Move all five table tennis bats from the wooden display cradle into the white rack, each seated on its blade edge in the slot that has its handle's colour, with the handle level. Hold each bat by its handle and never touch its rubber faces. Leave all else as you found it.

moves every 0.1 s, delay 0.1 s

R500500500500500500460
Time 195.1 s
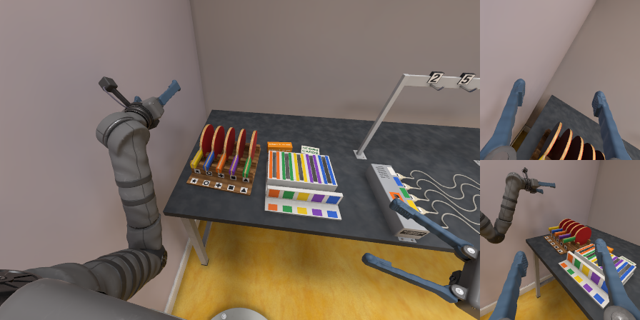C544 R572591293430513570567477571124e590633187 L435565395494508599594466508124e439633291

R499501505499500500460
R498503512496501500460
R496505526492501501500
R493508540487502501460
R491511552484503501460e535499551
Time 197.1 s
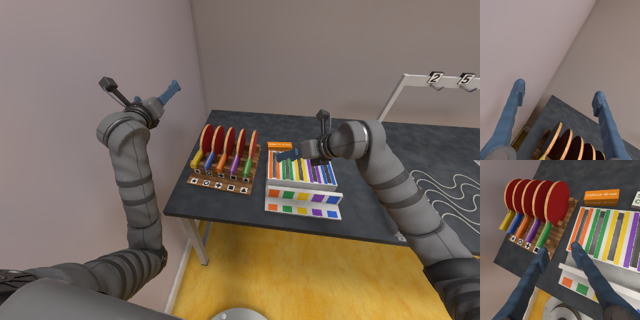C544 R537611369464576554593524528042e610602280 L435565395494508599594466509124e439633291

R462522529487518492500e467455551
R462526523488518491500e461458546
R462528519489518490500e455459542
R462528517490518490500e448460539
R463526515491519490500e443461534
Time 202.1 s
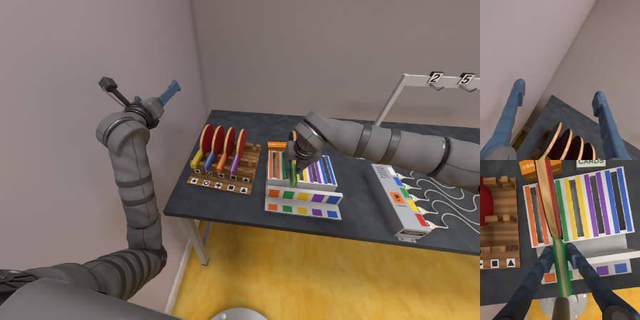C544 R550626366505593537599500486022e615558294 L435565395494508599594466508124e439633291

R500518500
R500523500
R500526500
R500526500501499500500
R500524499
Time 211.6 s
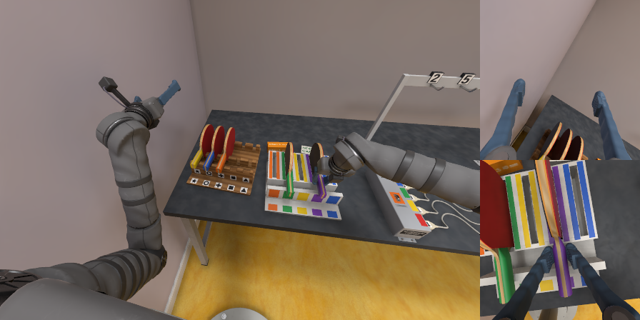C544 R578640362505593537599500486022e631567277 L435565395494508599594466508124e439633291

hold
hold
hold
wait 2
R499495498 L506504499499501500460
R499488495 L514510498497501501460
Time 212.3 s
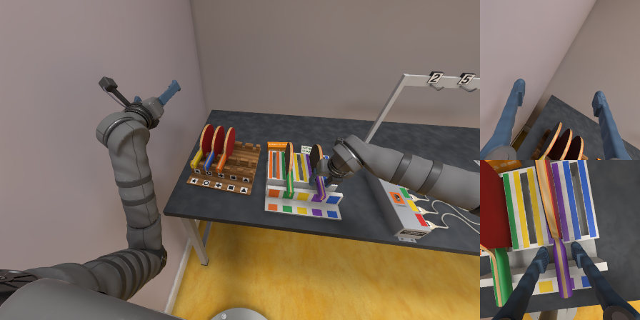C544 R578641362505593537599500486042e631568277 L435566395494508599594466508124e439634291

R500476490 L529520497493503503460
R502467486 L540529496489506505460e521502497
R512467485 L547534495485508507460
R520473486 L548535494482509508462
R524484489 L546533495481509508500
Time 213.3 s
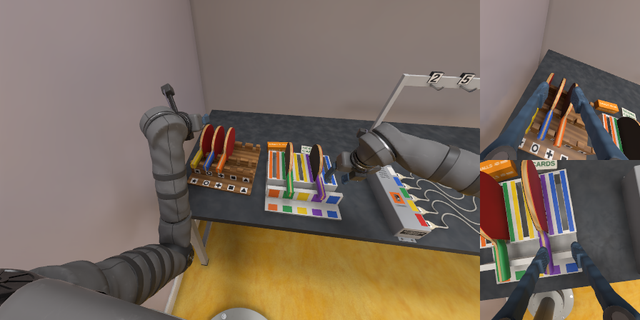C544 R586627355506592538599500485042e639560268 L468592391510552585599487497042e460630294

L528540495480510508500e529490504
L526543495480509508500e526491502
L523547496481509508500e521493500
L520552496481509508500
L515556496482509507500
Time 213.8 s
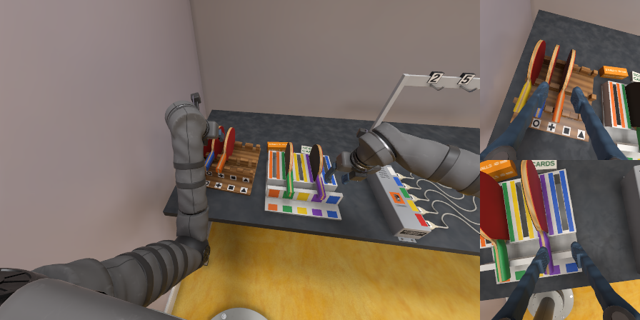C544 R586627355506592538599500485042e638560268 L478611389512575565599497485042e470627294

L511557496484508507500
L506548497488506505500
L503535498492504503500
L501519499
L501508500
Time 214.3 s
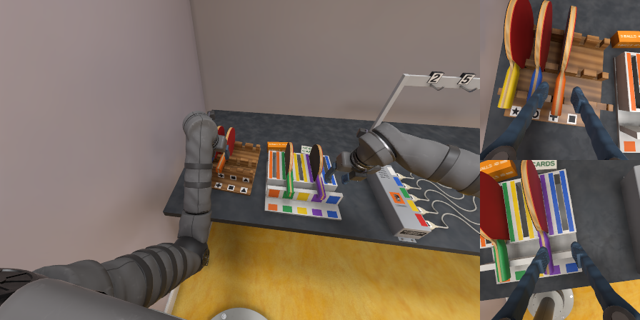C544 R586627355506592538599500485042e639560268 L481630388512585551597500477042e468629293

hold
hold
hold
L501505503
L501512507
L502520511
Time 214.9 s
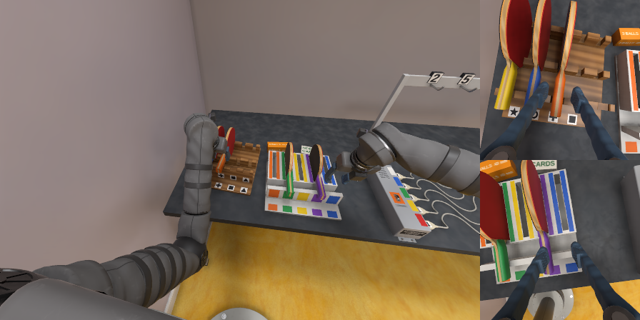C544 R586627355506592538599500485042e639560268 L482632389512586550597500477042e466629293

L503524514
L503523514
L503519511
L501512507
hold
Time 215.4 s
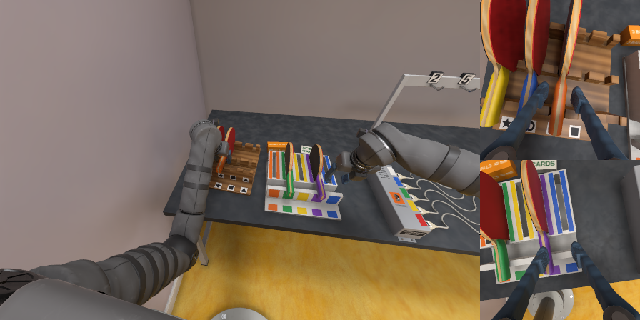C544 R586627355506592538599500485042e639560268 L483640394512586550597500477042e460630294

hold
L500500500501500500460
L500500500500500500460
L500500500500500500460e504500499
hold
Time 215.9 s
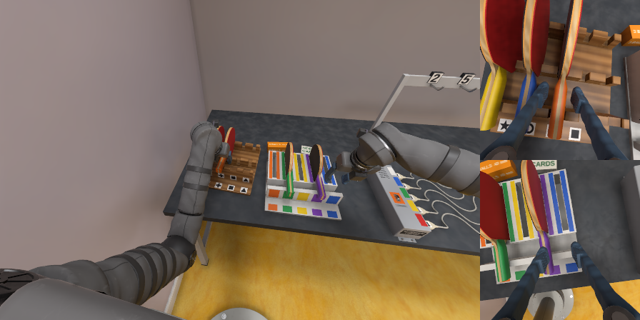C544 R586627355506592538599500485042e639560268 L483641395512586550597500477042e459631294

hold
L500500500500500500476
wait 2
L500493500
L500486500
L501474500
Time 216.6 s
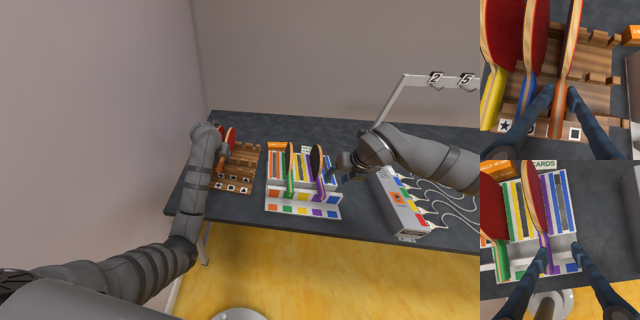C544 R586627355506592538599500485042e639560268 L483640395512586550597500477022e461630294

L502467499
L509464496
L519468491501499500500
L533475484501498500500
L545481478500497500500e528495491
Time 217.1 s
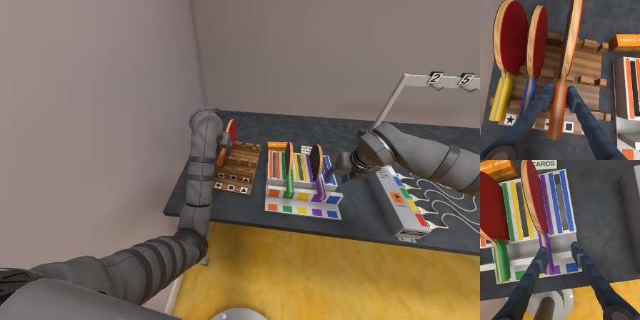C544 R586627355506592538599500485042e639560268 L486628393512586550597500477022e468626297

L553486474500497500500e522497491
L556490472500497500500e512499494
L556493472500497500500e506499497
L557495472500497500500e504498501
L557497472500497499500e503496504
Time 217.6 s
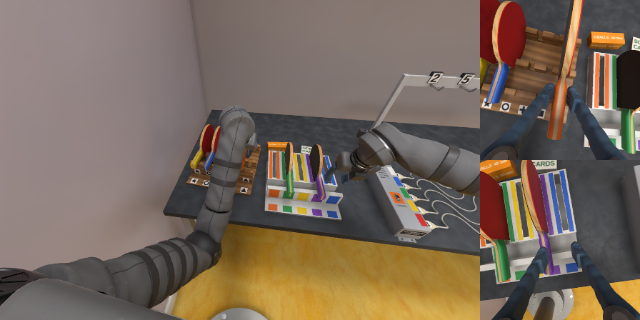C544 R586627355506592538599500485042e639560268 L510622381508586551599501483022e477624295

L556500472500498499500e507495503
L553504473500498499500e506495503
L549509475e507496501
L535511482
L522513489
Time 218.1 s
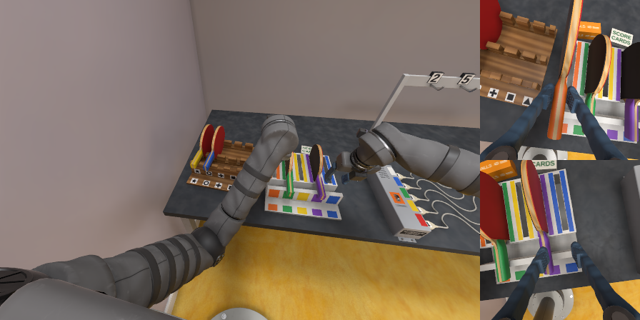C544 R586627355506592538599500485042e638560268 L531623371506586551599501487022e480622295

L509509495
L503505498
hold
hold
hold
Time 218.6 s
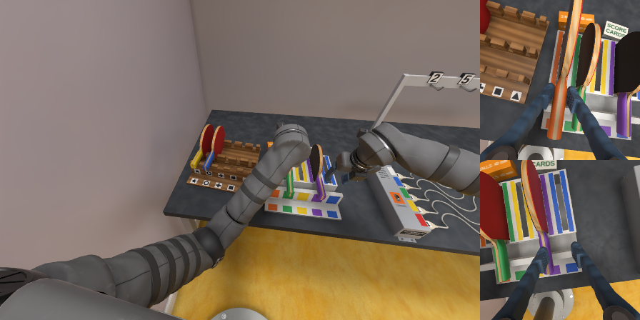C544 R586627355506592538599500485042e639560268 L536626368507586551599500486022e480622295

L500504501501500500500
L500509501
L500517501
L500523500
L500527500
L500527499
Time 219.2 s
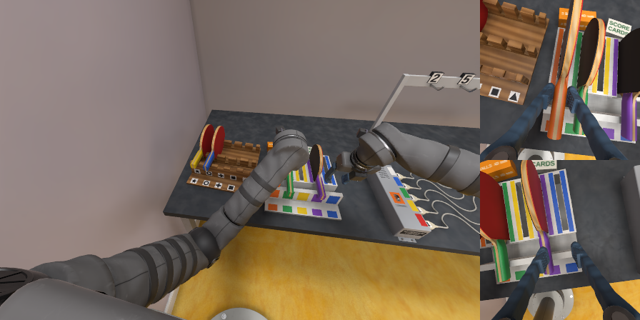C544 R586627355506592538599500485042e639560268 L536633368507585551599500487022e475624296

L500523499
L500518499500500500520
L500511500
hold
hold
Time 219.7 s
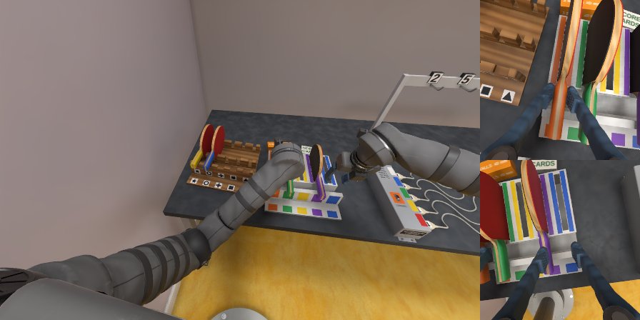C544 R586627355506592538599500485042e639560268 L536641368506586551599500487035e471626296

hold
hold
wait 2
L499493496
L499485492
L498474485
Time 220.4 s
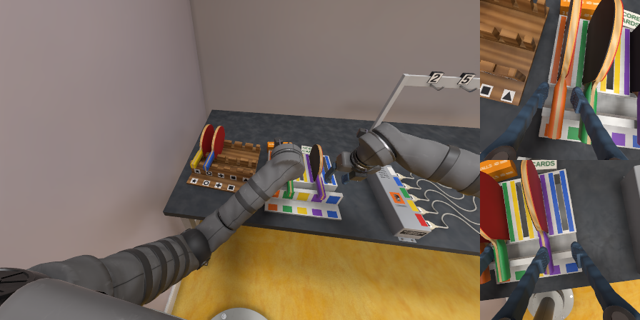C544 R586627355506592538599500485042e639560268 L536639367507585552599500487042e471626295

L497468481e519500487
L495469484500500500500e515498493
L490474493e510497498
L477480506499500500500e501498502
L461485516498501501500
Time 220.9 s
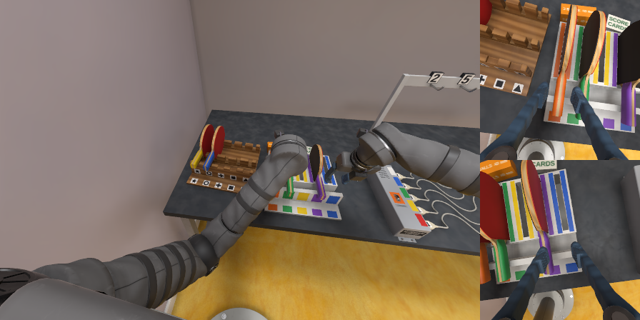C544 R586627355506592538599500485042e639560268 L534628362507585552599500486042e476626292

L448490524498502501500
L441494528498502501500
L437497530497502501500
L436499530497502501500
L436500530497503501500
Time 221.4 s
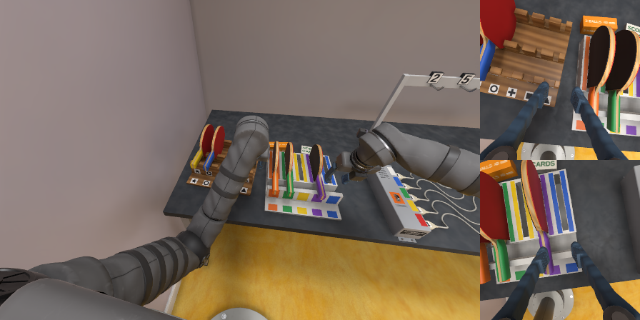C544 R586627355506592538599500485042e639560268 L508624374508587548599500483042e467627297

L436501529497503501500
L436502530497503501500
L437503529497503500500
L438506529498502500500
L443508526498502500500e457494511
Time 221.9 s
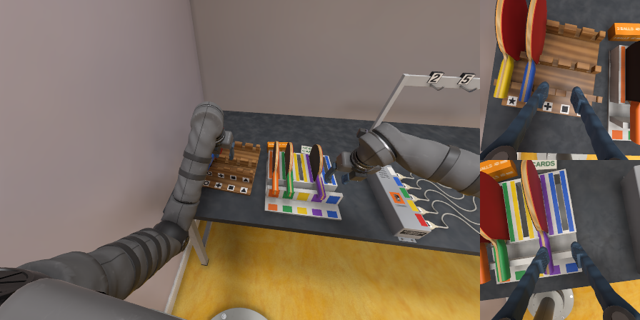C544 R586627355506592538599500485042e639560268 L481625387510590543598500478042e449625304

L456511520
L472512513
L486509507
L494505503
hold
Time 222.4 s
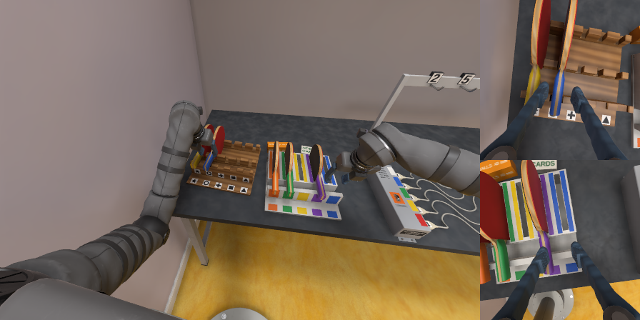C544 R586627355506592538599500485042e639560268 L468629393510590542597499477042e439624305

hold
hold
L500506503
L501513506
L502521509
L503525511
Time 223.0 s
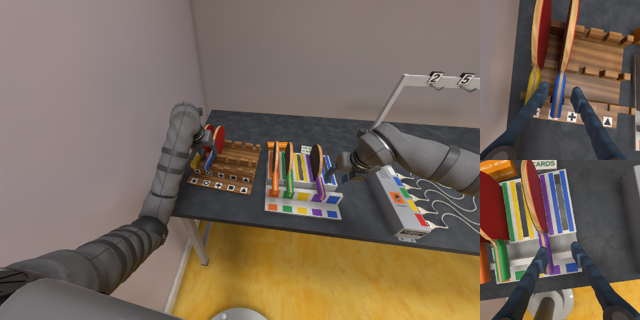C544 R586627355506592538599500485042e639560268 L468632394510590542597500477042e437624305

L503524511500500500500
L502520509
L501512506
hold
hold
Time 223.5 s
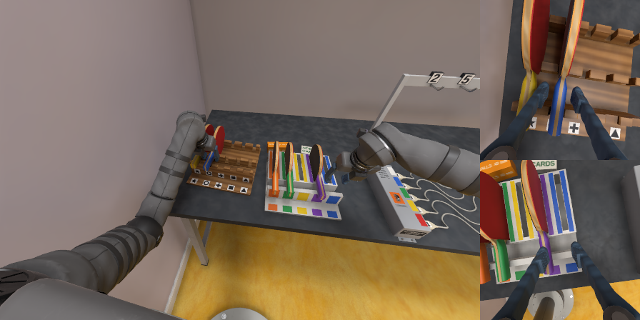C544 R586627355506592538599500485042e639560268 L469641398510590542597500478042e434624304

L500501500500500500460
L500500500500500500460
L500500500500500500460
L500500500500500500460
hold
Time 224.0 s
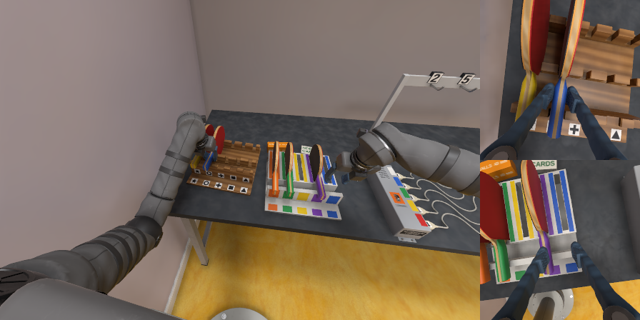C544 R586627355506592538599500485042e639560268 L469641398510590542597500478022e434624304

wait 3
L500493500
L501485500e508497505
L501472500e513494509
L503463499
L513461497
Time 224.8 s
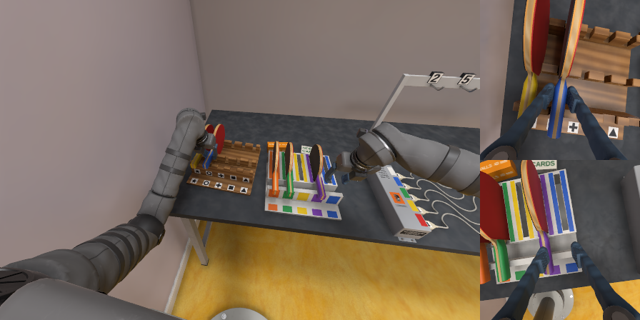C544 R586627355506592538599500485042e639560268 L470637398510590541597500477022e437623306

L528465494
L544474490
L556481487e544494503
L563488486e545495499
L565493485e543495497
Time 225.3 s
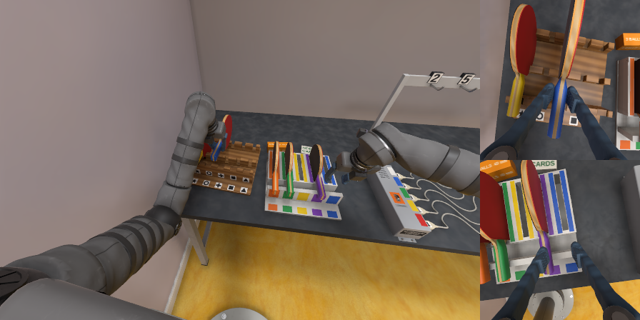C544 R586627355506592538599500485042e639560268 L485623394510590541597500478022e454619310

L562499486501501500500e535496496
L557505487e526497496
L542510490
L525513493
L511510497
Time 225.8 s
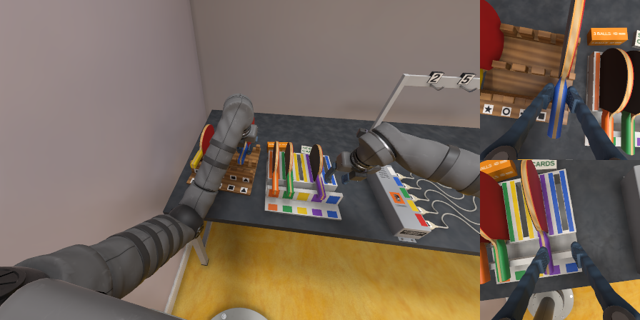C544 R586627355506592538599500485042e638560268 L509624389509590542597501477022e464618309

hold
hold
hold
hold
L499504500502499500500
L499510500503499500500
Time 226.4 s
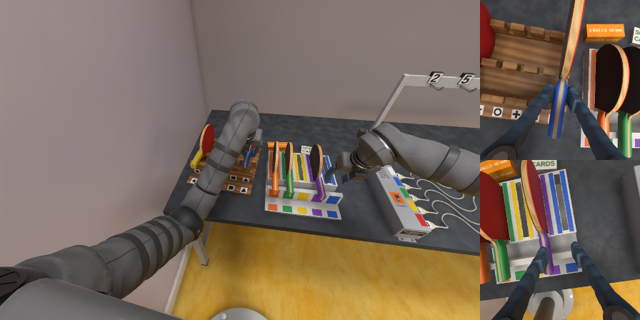C544 R586627355506592538599500485042e639560268 L510626388510590542597500477022e463618308

L499518500
L500523500
L500526500
L500527500
L499523500
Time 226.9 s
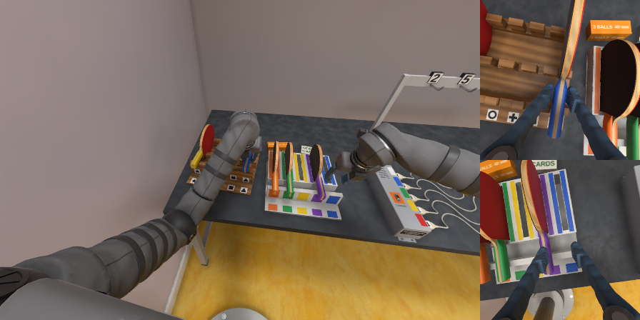C544 R586627355506592538599500485042e639560268 L510635388509589544597501478022e457622306

L500519500500500500520
L500511500
hold
hold
hold
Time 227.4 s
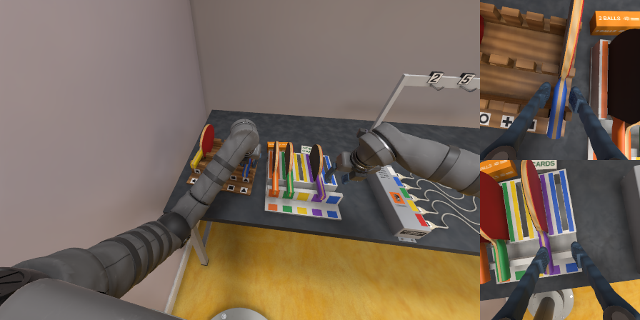C544 R586627355506592538599500485042e639560268 L510641388509589544598501478042e455623306

hold
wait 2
R495495502 L500494497
R488489505 L499486493
R472485511 L498475488
R457484516500501500500 L496467484
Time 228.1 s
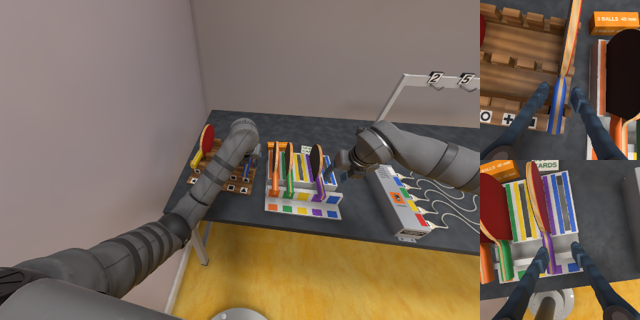C544 R583624356506592538599500485042e637559271 L510637386509589544597501478042e456623305

R444486520 L495468486
R438488523500502500500 L492473492
R435490524 L480480501e510498499
R434492524500502500500 L465484508499500501500e500498502
R434493524500502500500 L450490513498500501500
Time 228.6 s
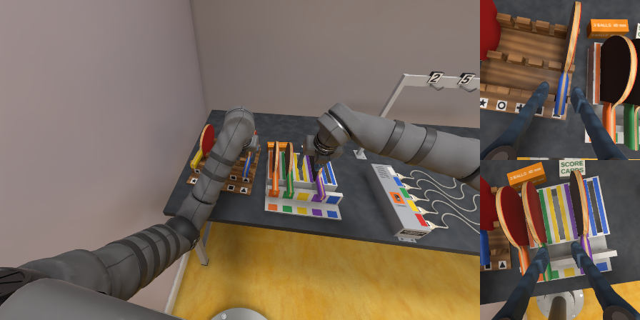C544 R557619366506593537599500483042e619556291 L503626384509589544597501478042e461623304

R434494524500502500500 L441494516497500501500
R435495524500502500500 L437498518497500500500
R434496524500502500500 L436500518496501500500
R435501524500502500500 L435502517e468496509
R435507523500502500500 L436504517497501501500e467495508
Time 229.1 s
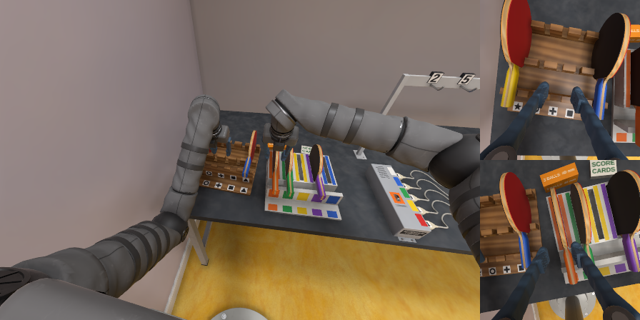C544 R528617377508593536598500479042e592555306 L477625391509592539597500477042e450622308

R442519521 L439507516497500501500e464496506
R451528518501501500500 L444510515e463495504
R468531512 L458512512e469498500
R483526506 L473513507e478501497
R494517502 L487510503500500500500
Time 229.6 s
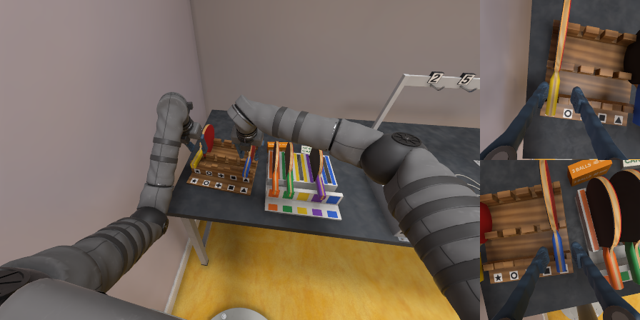C544 R510627383509593536597499478042e571561311 L456629397509593536597500477042e436620309

R499509501501500501500 L495505501
hold
hold
R500500500
hold
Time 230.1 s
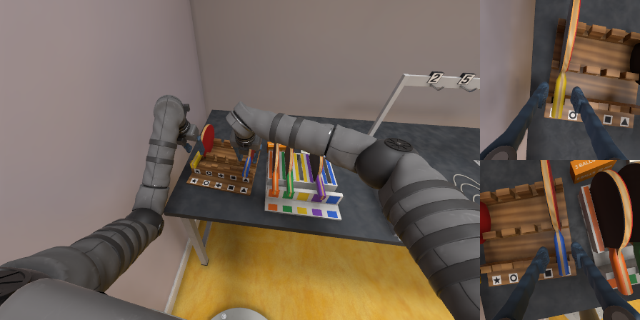C544 R509629384508593536597500478042e571563311 L454630397509593536597500476042e435621309

R500503501
R500509503e497501500
R501517506e494501500
R502524509e492505500
R502526510
R502524510
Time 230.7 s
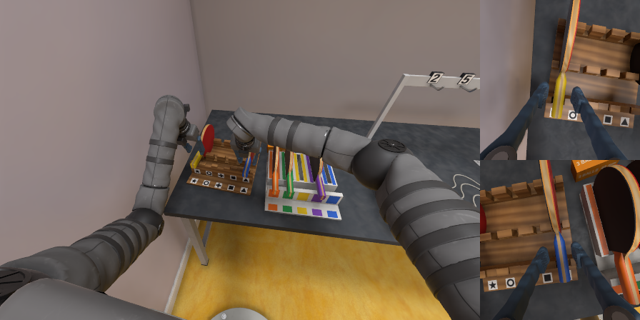C544 R510637386509593536597500478042e569564311 L454630397509593536597500476042e435621309

R501517507
R501509504
hold
hold
R500500500500500500460
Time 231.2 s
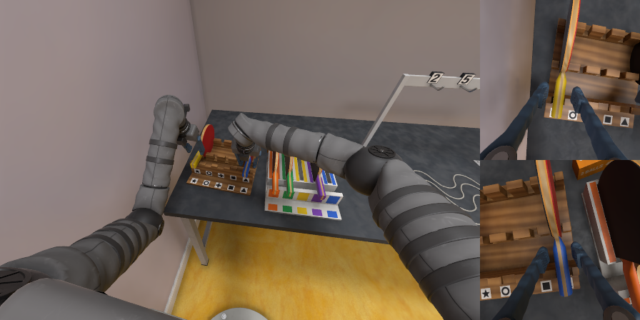C544 R510641388508593536598500478042e567567310 L454630397509593536597500476042e435621309

R500500500500500500460
R500500500500500500460
hold
hold
R500500500500500500467
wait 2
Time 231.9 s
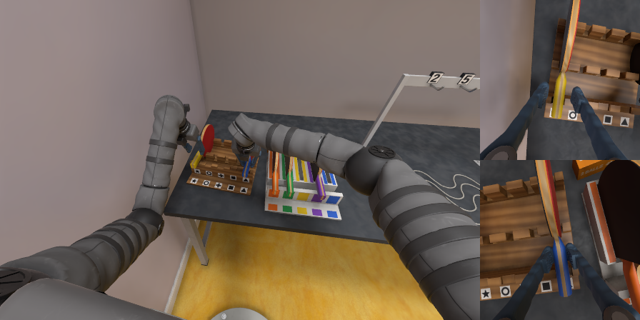C544 R510641388508593536598500478022e567567310 L454630397509593536597500476042e435621309

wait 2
R500493500
R500484500
R500470500
R501458500
R503446499
R507439498501499500500
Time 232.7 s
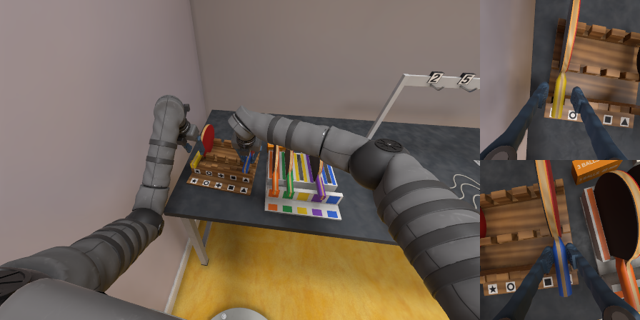C544 R510633388508593536597500478022e568562311 L454630397509593536597500476042e435621309

R515436495
R524438492500498500500
R534444488
R543451485500498500500
R552461482
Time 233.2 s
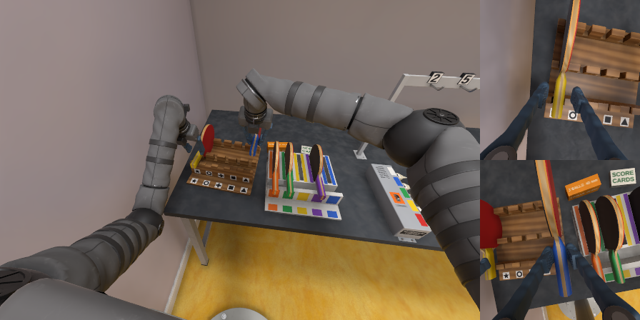C544 R519605385507593537598500480022e583543309 L454630397509593536597500476042e435621309

R558469481500498499500
R562478479499498499500
R564483478499498499500
R565487478499498500500
R565489478500498500500
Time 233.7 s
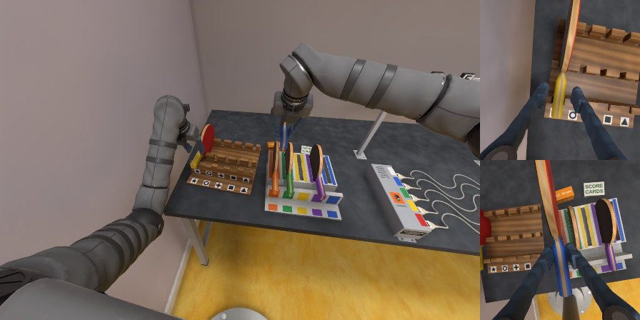C544 R545593376506593537599500483022e607537298 L454630397509593536597500476042e435621309

R565490478e552502463
R565493478500499500500
R565500478499499500500
R563509479499499499500
R558523481500499499500
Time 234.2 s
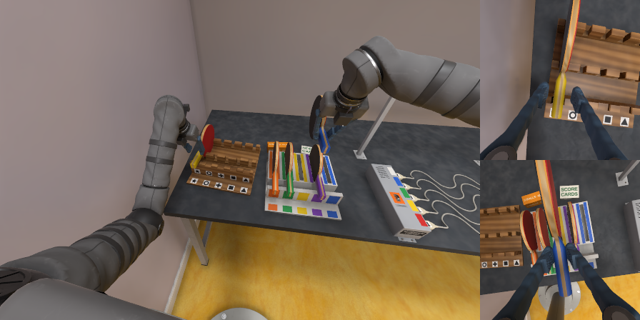C544 R573590367505593537599501485022e628539281 L454630397509593536597500476042e435621309

R550537483
R538551487
R526559490
R515562495
R508560497
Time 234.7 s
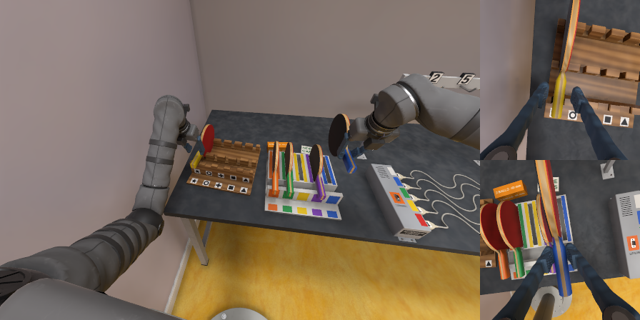C544 R590609361505593537599500486022e638550270 L454630397509593536597500476042e435621309

R503549499
R500534499
R500518500
hold
hold
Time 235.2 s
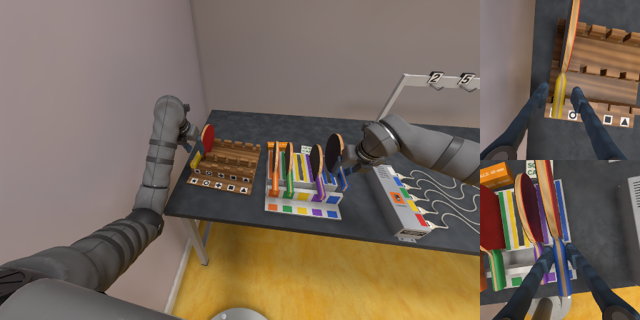C544 R592626360505593537599500486022e638558270 L454630397509593536597500476042e435621309

hold
hold
R500504500
R500509500501500500500
R499517500
R499522500
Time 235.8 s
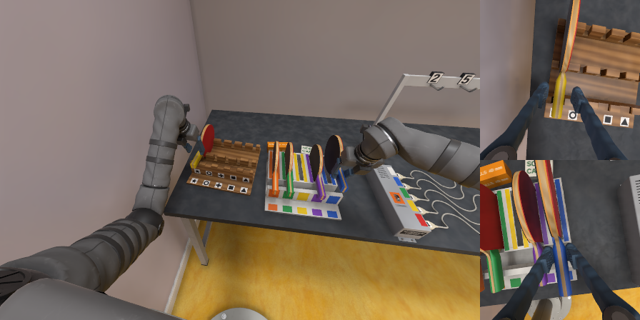C544 R592628360505593537599500486022e638559270 L454630397509593536597500476042e435621309

R499526500
R500526500
R500523500
R500518500500500500520
R500511500
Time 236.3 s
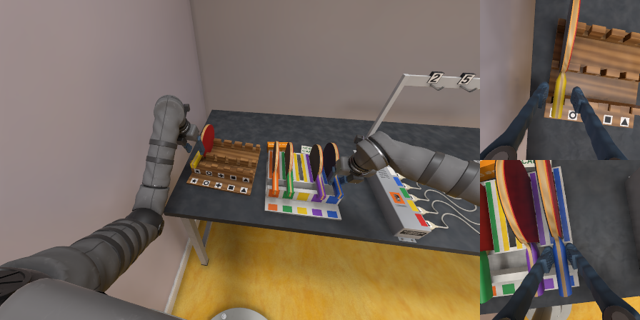C544 R592639360505593537599500486022e637565270 L454630397509593536597500476042e435621309

hold
hold
hold
hold
hold
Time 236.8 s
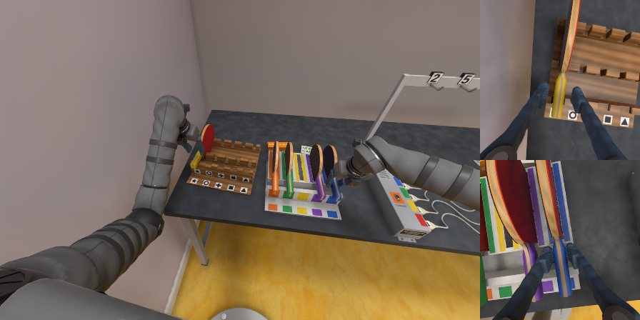C544 R592641360505593537599500486033e637565270 L454630397509593536597500476042e435621309

hold
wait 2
R500494497
R500487495
R500475490
R503465487
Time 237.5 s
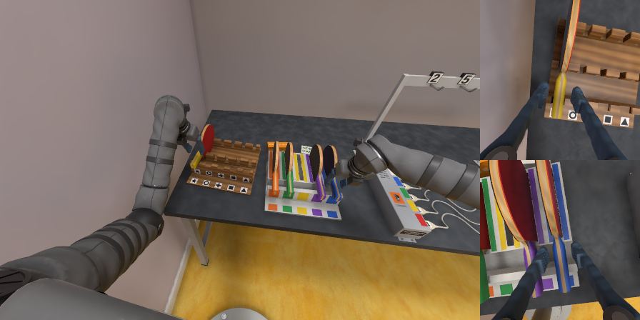C544 R592638359505593537599500486042e637564269 L454630397509593536597500476042e435621309

R514462485e514477481
R528463485
R539470486
R543475489
R537482492
